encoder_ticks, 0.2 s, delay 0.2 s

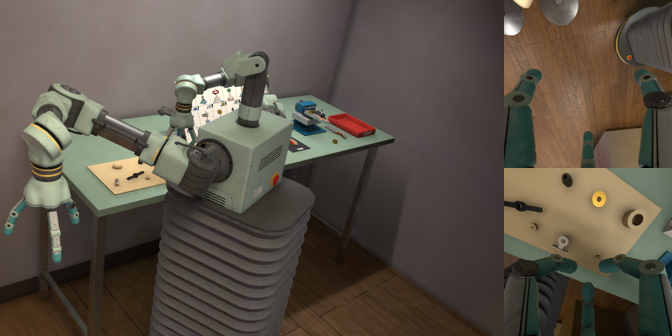R joints 108 56 -114 120 -113 93 -33, 418 -281 105, 0 0 -100, -40 -92 0, 36, tips 0 -26 132, 23 13 132, -22 13 132. L joints 108 19 70 111 29 119 95, 187 579 257, 0 0 -100, 0 -100 0, 142, tips 0 82 147, 71 -41 147, -71 -41 147. Torso joints 381. Base. Camera -564 1287 987, 35 -82 -45, -87 -46 18
3280,2689,757,3417,757,3109,1673,36,0,-26,132,23,13,132,-22,13,132,3276,2269,2841,3313,2374,3405,3126,142,0,82,147,71,-41,147,-71,-41,147,381,0,0,2048

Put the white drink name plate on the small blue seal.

3218,2590,753,3402,739,3040,1561,35,0,-26,132,22,12,132,-22,12,132,3276,2269,2841,3313,2373,3404,3126,142,0,82,147,71,-41,147,-71,-41,147,381,0,0,2048
